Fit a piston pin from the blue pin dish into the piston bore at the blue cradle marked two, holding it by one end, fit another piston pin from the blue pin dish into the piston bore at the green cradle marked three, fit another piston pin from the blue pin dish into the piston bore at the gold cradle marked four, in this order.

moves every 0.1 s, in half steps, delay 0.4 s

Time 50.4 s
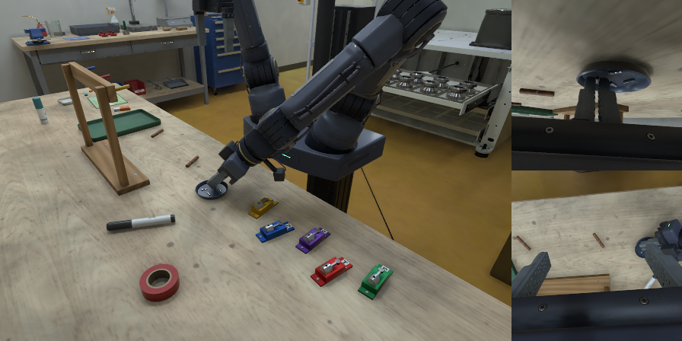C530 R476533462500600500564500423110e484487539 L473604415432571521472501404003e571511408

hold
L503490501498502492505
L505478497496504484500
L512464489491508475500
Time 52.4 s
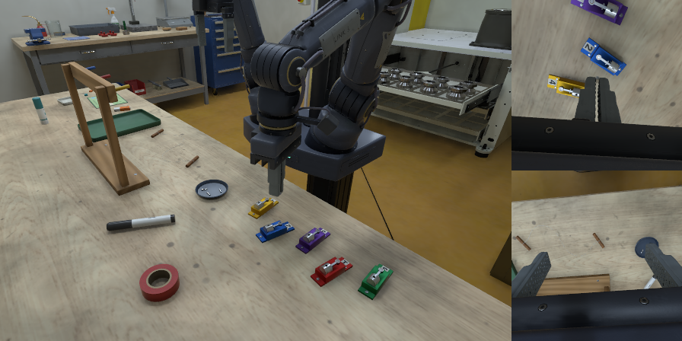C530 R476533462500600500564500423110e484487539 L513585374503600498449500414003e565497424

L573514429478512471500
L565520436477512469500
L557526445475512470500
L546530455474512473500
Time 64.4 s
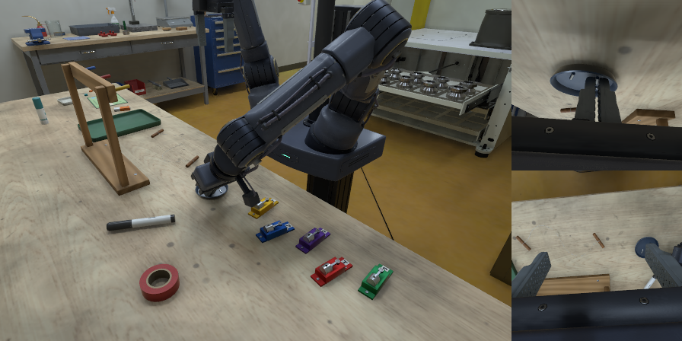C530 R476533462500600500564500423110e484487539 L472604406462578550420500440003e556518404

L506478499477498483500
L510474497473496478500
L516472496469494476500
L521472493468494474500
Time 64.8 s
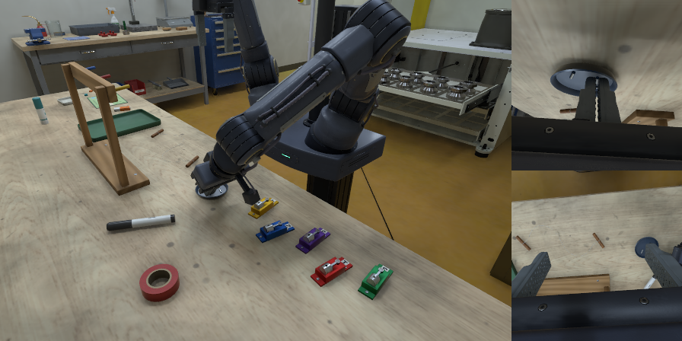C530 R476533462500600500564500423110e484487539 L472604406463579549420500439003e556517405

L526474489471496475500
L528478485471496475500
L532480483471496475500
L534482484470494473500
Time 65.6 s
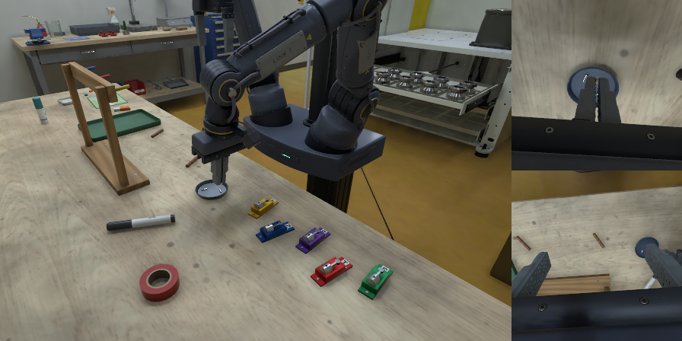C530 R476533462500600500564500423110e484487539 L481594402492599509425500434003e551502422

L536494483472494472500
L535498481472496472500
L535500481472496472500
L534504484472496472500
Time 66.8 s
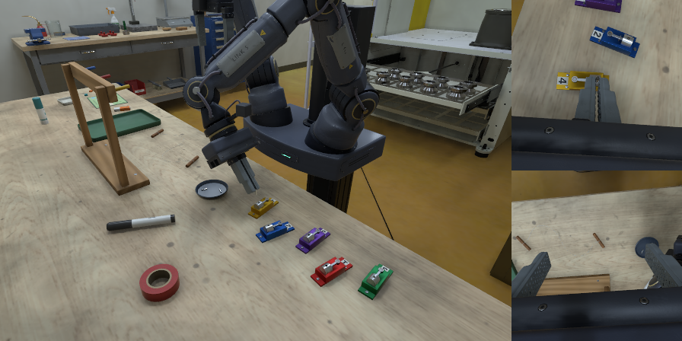C530 R476533462500600500564500423110e484487539 L500595391548576456433500426003e532502436

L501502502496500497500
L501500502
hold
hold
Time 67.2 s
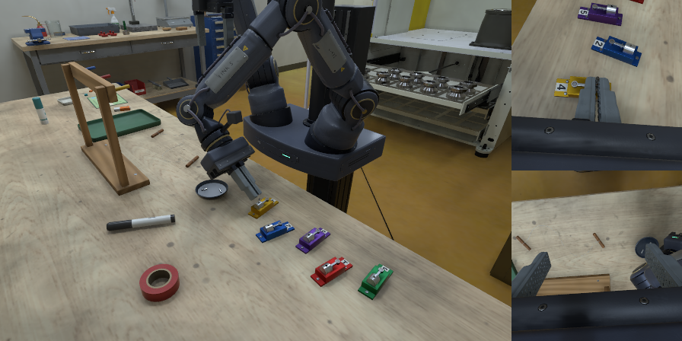C530 R476533462500600500564500423110e484487539 L501598390558564449434500425003e522507438

L501500502506500506500
L501500502511500512500
L502500499516500517500
L503500501515500515500
L501500502510500510500
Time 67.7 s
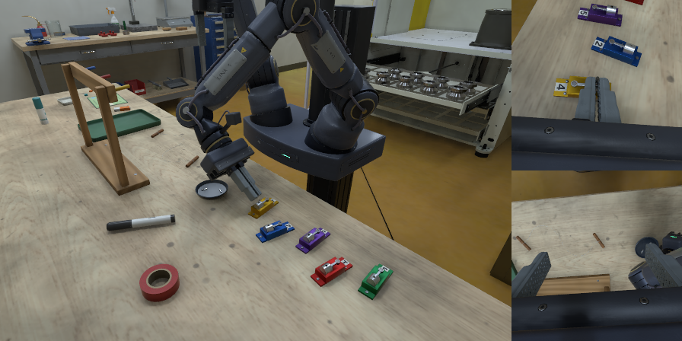C530 R476533462500600500564500423110e484487539 L501598391559563449434500425003e521508438

L501500502504500507500
hold
hold
hold
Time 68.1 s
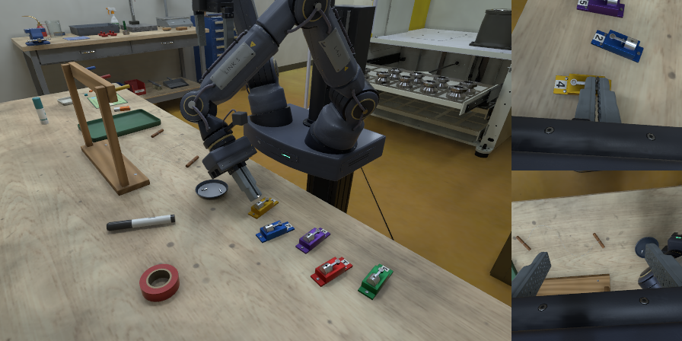C530 R476533462500600500564500423110e484487539 L501598390552572455434501425003e527505436

L501500502
hold
L501502502
hold
L503502501
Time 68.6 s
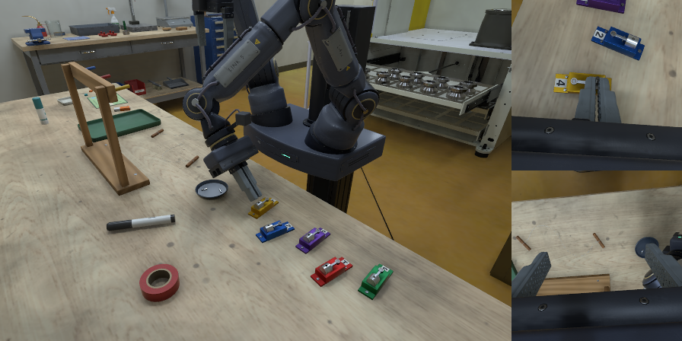C530 R476533462500600500564500423110e484487539 L501599390550574456434500425003e528504435

hold
hold
L501500502
L501502502
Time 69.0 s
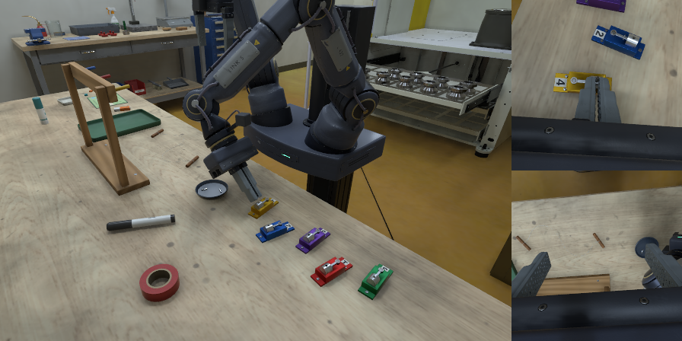C530 R476533462500600500564500423110e484487539 L501599390550574456434500425003e528504435

L501504502
hold
L501502502
L501502502
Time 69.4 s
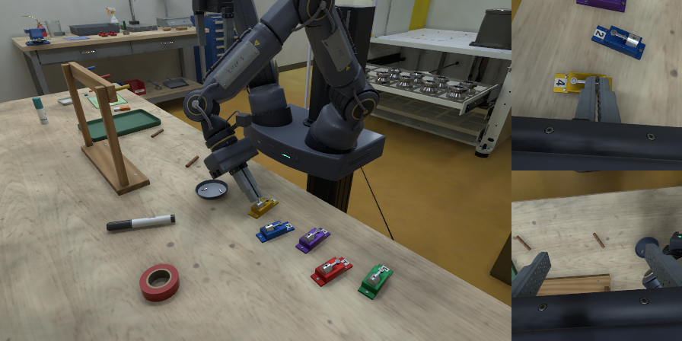C530 R476533462500600500564500423110e484487539 L501599390550574456434500425003e528504435

L501504502
hold
L501502502
hold
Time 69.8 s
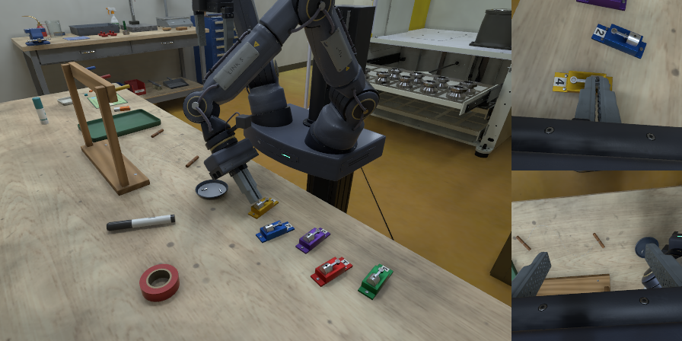C530 R476533462500600500564500423110e484487539 L501600390550574456434500425003e528505435

hold
L501500502
hold
hold
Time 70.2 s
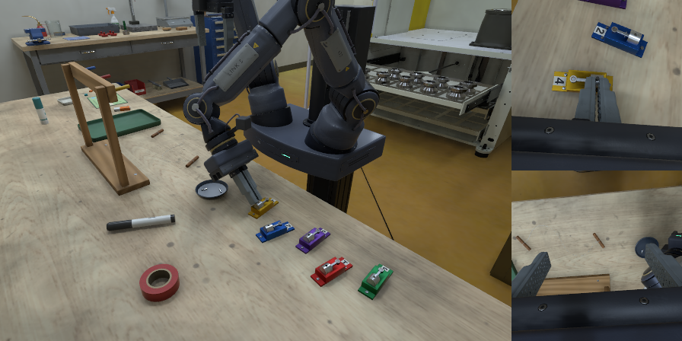C530 R476533462500600500564500423110e484487539 L501601390550574456434500425003e527505435

L501498502
hold
hold
hold
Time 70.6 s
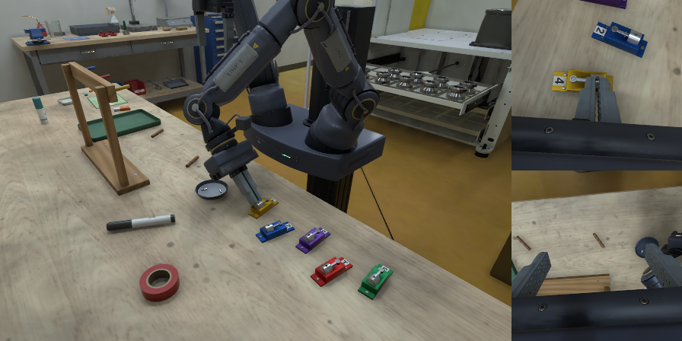C530 R476533462500600500564500423110e484487539 L501601390550574456434500425003e527505435

L501498502500500500510
L501498502500500500506
hold
hold
hold
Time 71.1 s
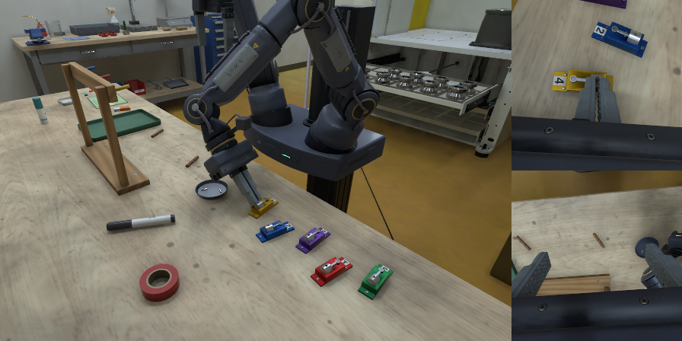C530 R476533462500600500564500423110e484487539 L501601390550574456434500425003e527505435

hold
hold
hold
L503488501
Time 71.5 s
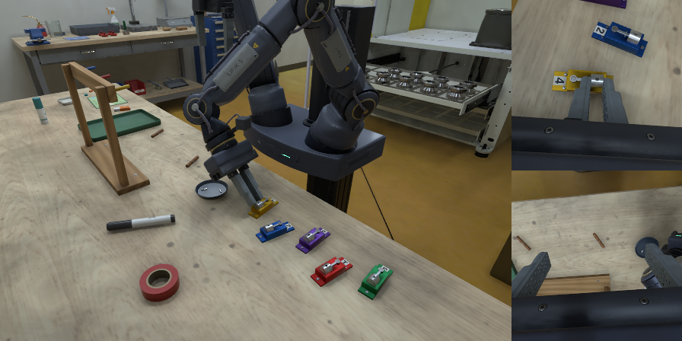C530 R476533462500600500564500423110e484487539 L501601391550574456434500425013e527505435

L503474501501500502540
L504454498506500506540
L506438494511500512540
L511426487517500518540
L516422483521500523540
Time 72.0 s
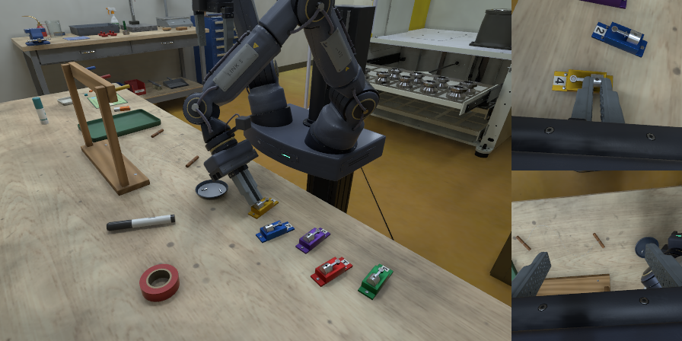C530 R476533462500600500564500423110e484487539 L501601390550574456434500425008e527505435

L520428478521500523539
L520440478518500522500
L516458483513500516500
L512476489507498510500
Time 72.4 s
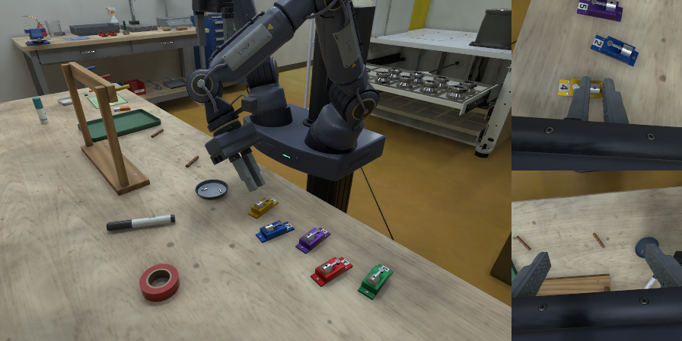C530 R476533462500600500564500423110e484487539 L502591390546579460434500425013e538499435

L507490496505498504500
hold
L501498502
hold
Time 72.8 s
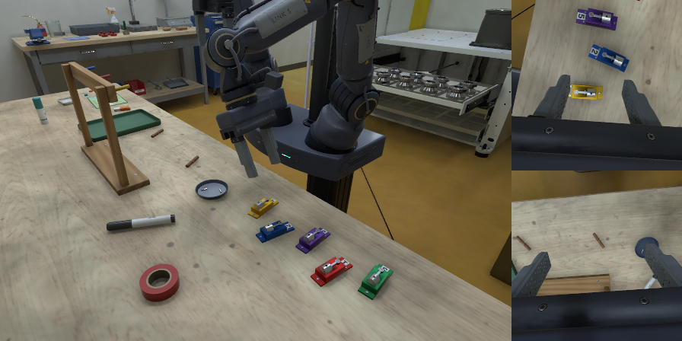C530 R476533462500600500564500423110e484487539 L505577385532591472434500425060e552494434

hold
L501498502
hold
hold
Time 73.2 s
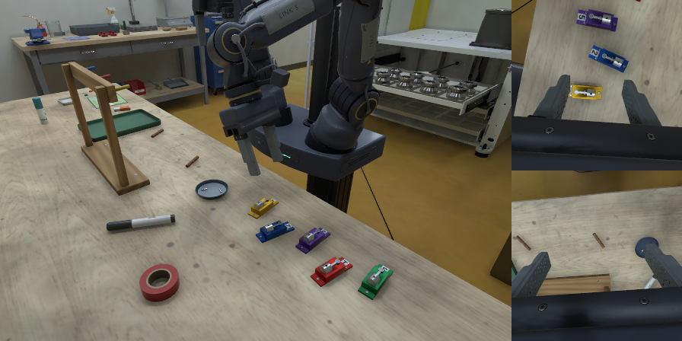C530 R476533462500600500564500423110e484487539 L506576384529592475434501425060e554494433

hold
hold
hold
hold
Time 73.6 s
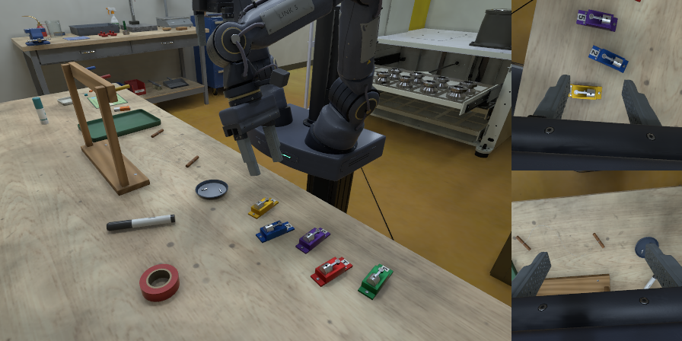C530 R476533462500600500564500423110e484487539 L506576384530592475434500424060e554494433

hold
hold
hold
hold
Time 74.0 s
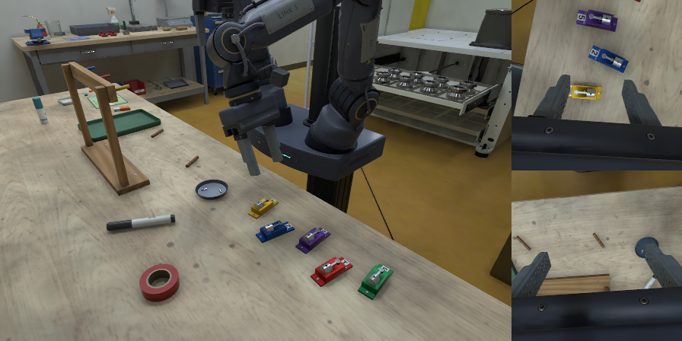C530 R476533462500600500564500423110e484487539 L506576384530592475434500424060e554494433

done
